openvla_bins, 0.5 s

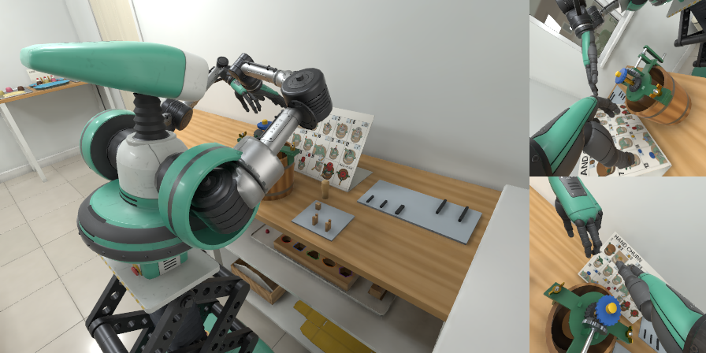R -1 -214 1059, 9 85 52, 60 -46 65, 27, tips 59 103 74, 27 141 100, 4 148 107, -17 137 105, -41 118 90. L -53 -281 1231, 45 78 44, -48 -20 85, 76, tips 16 -1 124, 24 -93 126, 6 -92 125, -10 -40 66, -21 -39 60. Base. Camera 669, -9 -85 -52

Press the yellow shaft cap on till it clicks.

133 138 144 156 137 108 78 128 128 129 128 128 128 128 130 126 128 133 123 128 131 125 128 128 128 128 128 128 202 128 128 128 128 128 128 128 128 128 128 128 128 128 128 128 128 128 128
